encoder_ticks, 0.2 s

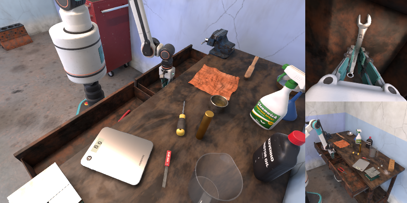R joints 30 65 162 -1 84 -76, 567 -318 28, 7 -7 -100, -71 69 -10, 17. Torso joints 192. Camera 356 -1093 725, 11 69 -72, 99 -12 3
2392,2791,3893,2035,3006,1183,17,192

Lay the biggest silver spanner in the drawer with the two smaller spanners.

2388,2762,3877,2034,3020,1198,0,192
